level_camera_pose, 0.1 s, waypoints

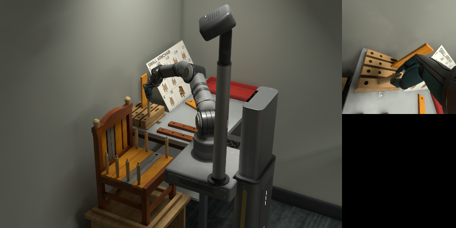R -115 1315 2619, 0 100 0, -44 0 90, 9, tips 13 25 104, 13 55 105, 5 38 53. Base. Camera 1782, 0 47 88, 100 0 0
R471829905500600500456500590009t500500500i500500500m500500500 B500500500

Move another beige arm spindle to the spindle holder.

R471824905500600499456500590023t500490500i500509500m500500505
